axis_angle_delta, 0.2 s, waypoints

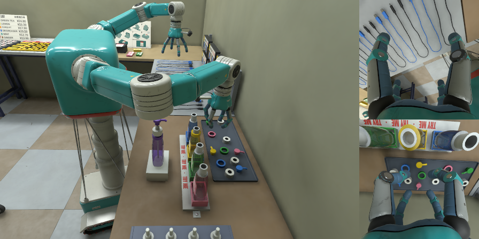R 457 -436 180, -1 0 -100, 85 52 0, 49, tips 0 -31 123, 31 0 123, 0 31 123, -31 0 123. L 464 139 293, 0 0 -100, 0 -100 0, 126, tips 0 73 123, 73 0 123, 0 -73 123, -73 0 123. Base. Camera 118 -954 602, 28 77 -57, 95 -31 5

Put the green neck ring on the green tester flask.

right position: 5.4 0.3 -8.0; rotation: -0.23 -0.11 -0.97 1.8; gripper: 4.9; thumb: 0.0 0.0 0.0; index: 0.0 0.0 0.0; middle: 0.0 0.0 0.0; ring: 0.0 0.0 0.0
left position: -0.1 0.0 0.0; rotation: -0.19 -0.98 0.05 0.2
base: 0.0 0.0 0.0
